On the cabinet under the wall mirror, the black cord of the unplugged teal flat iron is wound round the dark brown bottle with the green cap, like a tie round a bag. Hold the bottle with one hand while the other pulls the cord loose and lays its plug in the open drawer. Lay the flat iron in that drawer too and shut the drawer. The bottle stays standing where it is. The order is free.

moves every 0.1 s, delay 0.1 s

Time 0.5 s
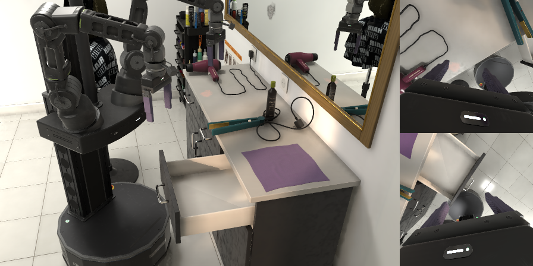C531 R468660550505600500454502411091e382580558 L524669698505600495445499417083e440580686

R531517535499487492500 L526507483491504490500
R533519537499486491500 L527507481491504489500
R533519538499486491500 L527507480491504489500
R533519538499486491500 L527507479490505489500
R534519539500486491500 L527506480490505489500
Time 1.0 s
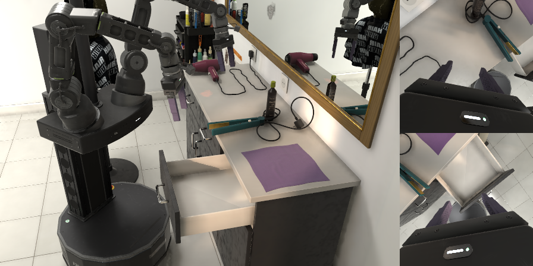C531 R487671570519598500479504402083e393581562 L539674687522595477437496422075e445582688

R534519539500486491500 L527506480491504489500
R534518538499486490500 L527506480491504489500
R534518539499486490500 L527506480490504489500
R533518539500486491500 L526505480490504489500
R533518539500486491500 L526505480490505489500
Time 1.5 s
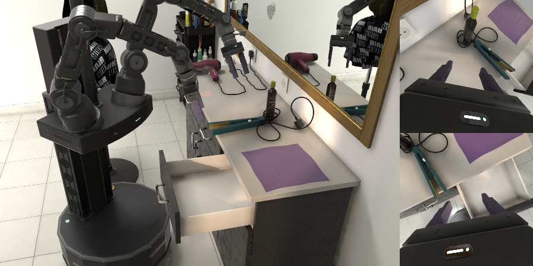C531 R507682592533594506507504400083e408585568 L555678676537583458430495428075e454586691

R533518538500486490500 L526505479491505488500
R533518538499488491500 L527505480491504488500
R531518537499490493500 L526504480490504489500
R529518535500492494500 L526504481490504489500
R528518532500495496500 L524504481491504489500
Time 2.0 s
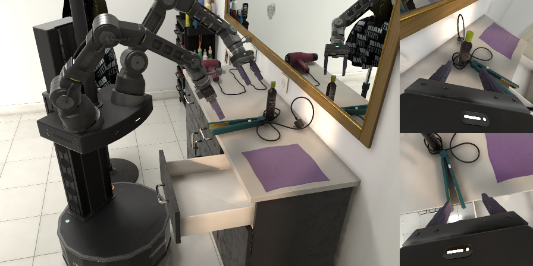C531 R525693613543589513528500404083e424595576 L570681665548565441424497436075e465594695

R527518530 L520503483492504491500
R525518529 L516502488494503493500
R521516525 L510501492496501495500
R516512520 L503500495498500497500
R511507512 L500498498499500498500
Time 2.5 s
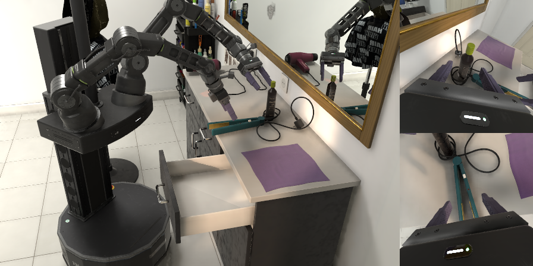C531 R538703628544589513530500405083e436609588 L578683659551554433421500439075e472601698

R506503506
R502500502501500499500
hold
hold
hold
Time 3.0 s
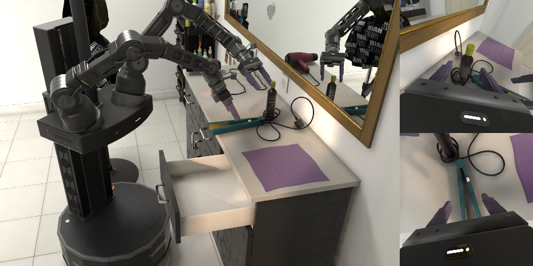C531 R540704629545588514530500405083e437611589 L578683659552553433421500439075e472601699

hold
hold
R498498499 L497498499
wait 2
R498499500
hold
R499499500500500500492 L499499499500500500491
R501502500 L501500497
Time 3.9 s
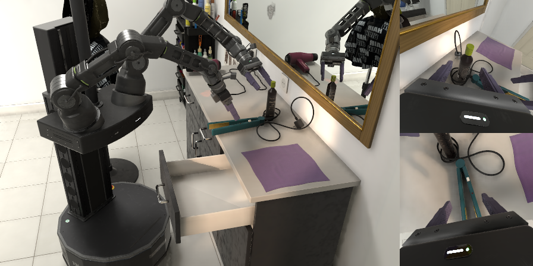C531 R540704629545588514530500404083e437610589 L578683659552553433421500439075e472601698

R503506501 L503503494
R506512501 L507506490
R508518502 L510509486e511512502
R510521503 L513512482
R511521503 L514512481
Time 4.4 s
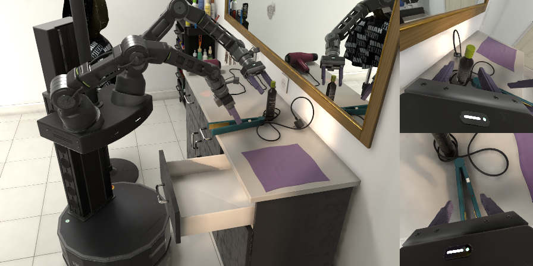C531 R544712630544589514530500405075e442618591 L583688653551553433421500439066e477606698

R510518502500500499500 L511510483
R506513501 L508507487
R503506501 L504503492
L502501496
R499499500
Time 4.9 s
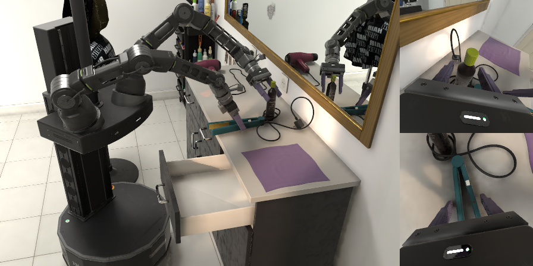C531 R548718631545588514530500405075e444625592 L588692647552553433421500439066e481610697

hold
hold
R499499500500500500460 L498499500500500500460
R499499500500500500460 L498499500500500500460
R499499499500500500460 L499498500500500500460
R498499499500500500460
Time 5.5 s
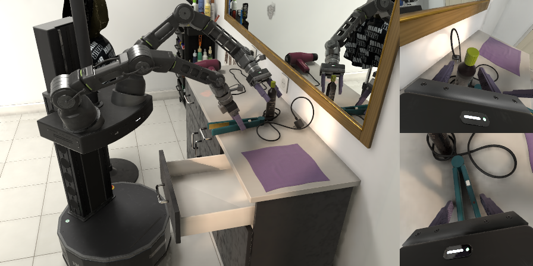C531 R548718631545588514530500405064e445625592 L588692647552553433421500439064e481610697

R498499500500500500460 L499499499500500500460
R499499500500500499460 L498499499500500500460
R499499500500500499490 L498499500500500500460
R499499500500500500490 L499499500500500500462
R499499500500500500490
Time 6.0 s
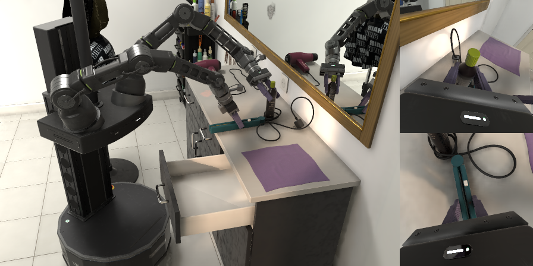C531 R548718631545588514530500405034e444625592 L588692647551553433421500439038e481610697

R498499499500500500490
R498498499500500500490
R499495500
R499491500
R499485500
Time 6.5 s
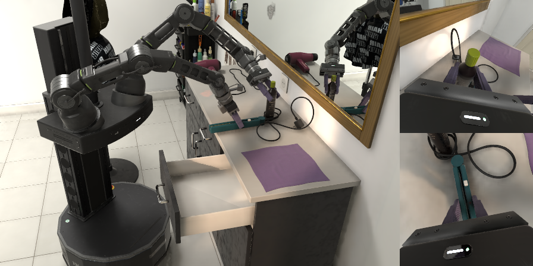C531 R548717631545588514530500404033e444624592 L588692647551553433421500439038e481610697

R499479500
R498474500
R499472500
R499476500
R499480500
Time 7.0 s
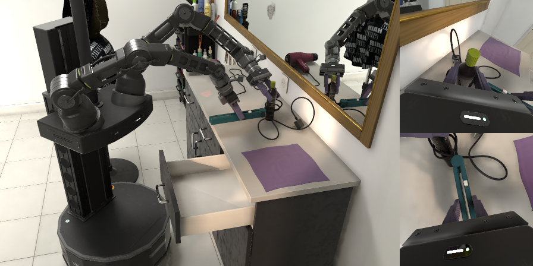C531 R548705631545588514530500404033e442619591 L588692647551553433421500439038e481610697

R499486500
R499491499
hold
hold
L498498499500500499528
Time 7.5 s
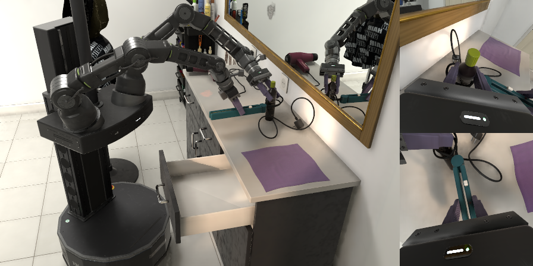C531 R548701631545588514530500404033e441618591 L588692647551553433421500439038e481610697

hold
hold
L499499500
hold
hold
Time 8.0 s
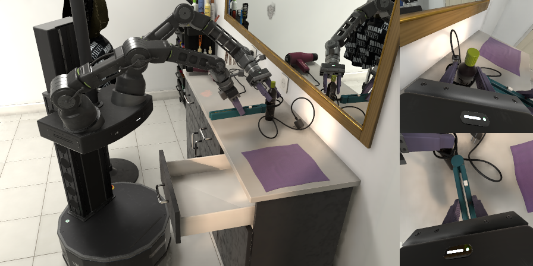C531 R548701631545588514530500404033e441618591 L588692646552553433421500439057e481610697

hold
hold
hold
L497498502
L494497506
L489497512
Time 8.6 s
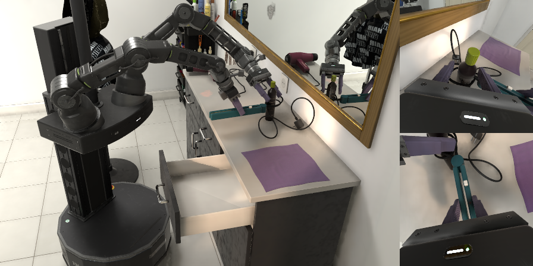C531 R548701631545588514530500405033e441618591 L587692648552553433421500439066e480609698

L483497519
L480501523
L479508525
L481517523
L485525518
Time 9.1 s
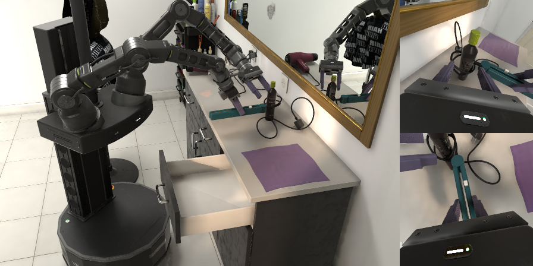C531 R548701631545588514530500404033e441618591 L578696660552553433421500439066e475607703

L490531510
L495533504
L501530497
L506525490
L511518484
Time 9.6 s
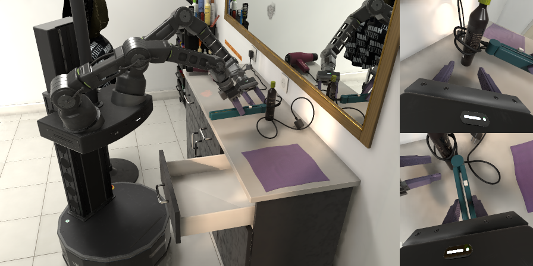C531 R548701631545588514530500404033e441618591 L577713661552553432420500439066e481618707

L513511480
L515505478
L515501478
L513500482
L509499486
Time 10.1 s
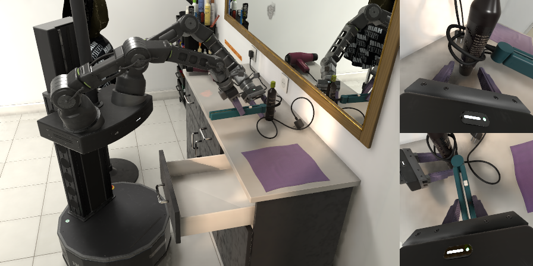C531 R548701631545588514530500404033e441618591 L585717650551553432420500440066e487624702

L505499492
L502499495
hold
hold
L498498500500500500460
L498498500500500500460
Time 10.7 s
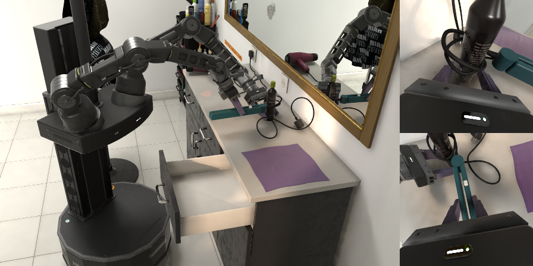C531 R548701631545588514530500404033e441618591 L587717648552553433421500439066e488625701

L499499500500500500460
L499499500
L499498500500500500460
L499498500500500500460
L499499500500500500462
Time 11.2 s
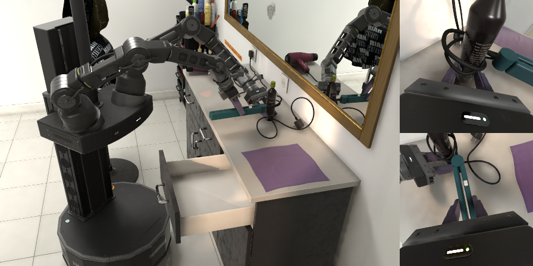C531 R548701631545588514530500404033e441618591 L587717648551553433421500439038e488625701

hold
R498497500
R498494500
R499489500
R499482500
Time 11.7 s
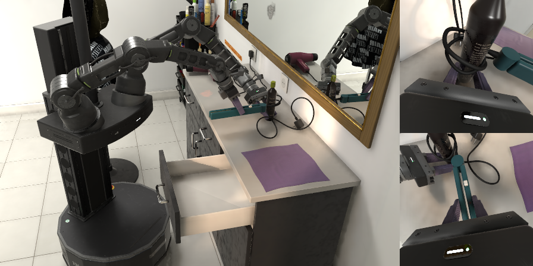C531 R548699631545588514530500404033e441617591 L587717648551553433421500439038e488625701

R498476499
R498470499
R499465500500500499500
R499463501501500498500
R499460501501500497500
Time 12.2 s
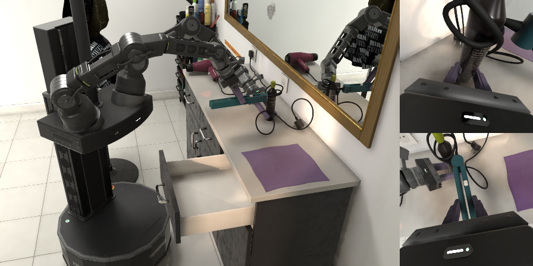C531 R548683631546588514530500404033e438612590 L587717648551553433421500439038e488625701

R499458500501500496500
R499457499502500495500
R497459497502499495500
R492465494501498495500
R484477487501497497500
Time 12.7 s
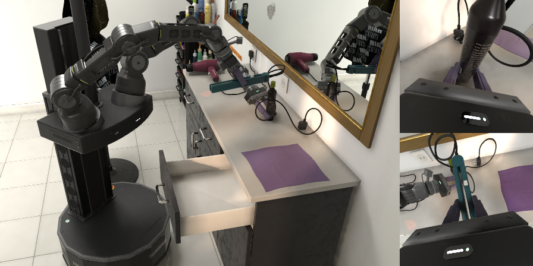C531 R547662630553583517531500405033e432603587 L587717648551553432420500439038e488625701

R475489479501495499500
R467501473500493500500 L498499499
R462508469499492501500
R459511467499491502500
R459512467499491503500
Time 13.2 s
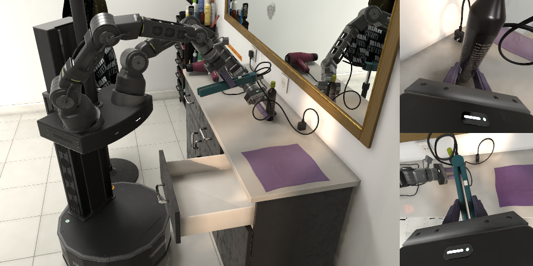C531 R529663615550583524544499410033e416590570 L587717648551553433421500439038e488625701

R459512467499491503500
R460512467499491502500
R461513466499490502500
R462515465499489503500
R465516463499488502500
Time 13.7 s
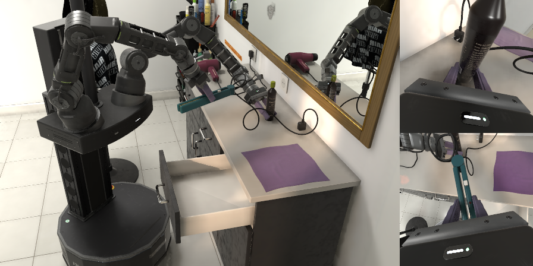C531 R507671597542586530560499420033e401586555 L587717648551553433420500439038e488625701

R467516462499487502500
R467517462499487502500
R467517462499486502500
R468517462499486502500
R469515464499488501500
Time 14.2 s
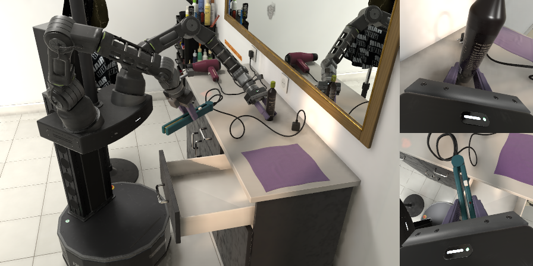C531 R489681576530587538578500438033e391588544 L587717648551553433420500439038e488625701

R470513468499490501500
R472510472499492501500
R474507477500494501500
R477504481500496500500
R481503485
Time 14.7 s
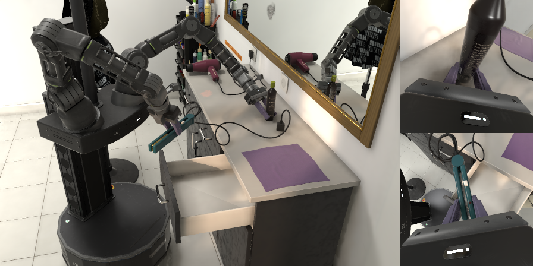C531 R475687561524588541586500450033e384588541 L587717648551553433421500439038e488625701

R484502489500498500500
R489500492
R494500496
hold
R498499499
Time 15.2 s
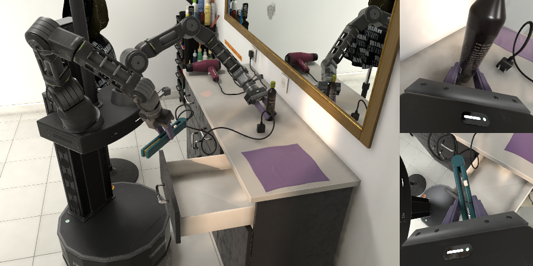C531 R470688558523588541587500451033e381587542 L587717648551553433421500439038e488625701

hold
hold
hold
hold
hold
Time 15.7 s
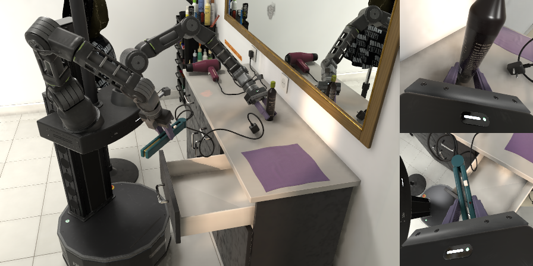C531 R470688558523588541587500451033e381587542 L587717648551553433421500439038e488625701

hold
hold
hold
hold
hold
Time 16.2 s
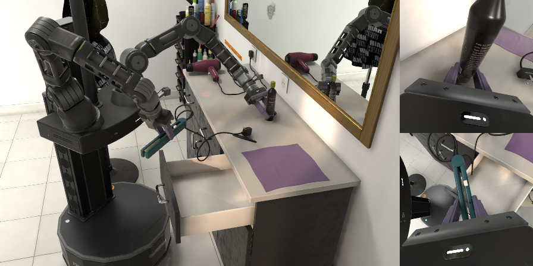C531 R470688558523588541587500451033e381587542 L587717648551553433421500439038e488625701

hold
hold
hold
hold
hold
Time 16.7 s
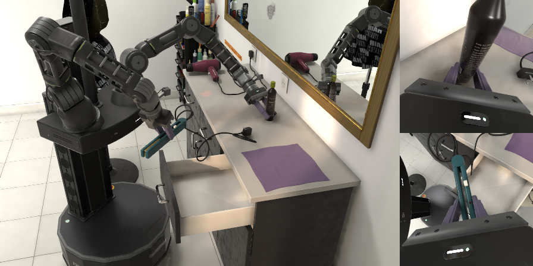C531 R470688558523588541587500451033e381587542 L587717648551553433421500439038e488625701

hold
hold
R504502499
R510507498500499500500
R518514496
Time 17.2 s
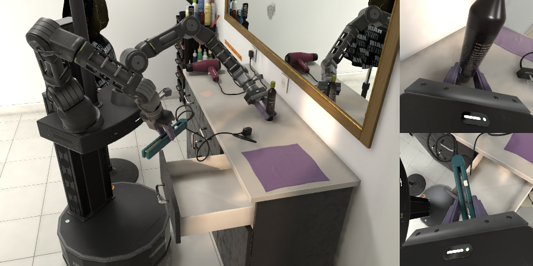C531 R473690558523588541588500452033e384589540 L587717648551553433421500439038e488625701

R526519494500499500500
R533524493501498499500
R538529492500498499500
R539531492500499499500
R537531493500499499500
